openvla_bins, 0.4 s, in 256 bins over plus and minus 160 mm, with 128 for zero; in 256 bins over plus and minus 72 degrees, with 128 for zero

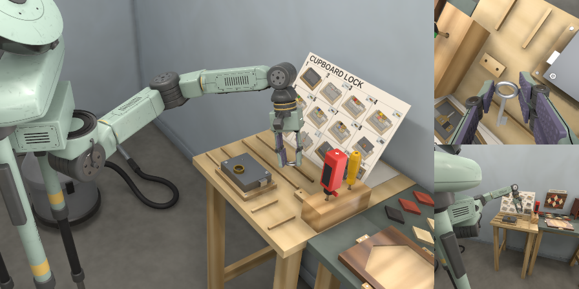R 213 44 1368, 14 96 26, -89 0 45, 35. Base. Camera 932, 0 -82 -58

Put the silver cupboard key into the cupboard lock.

80 109 128 95 106 108 50 128 128 128
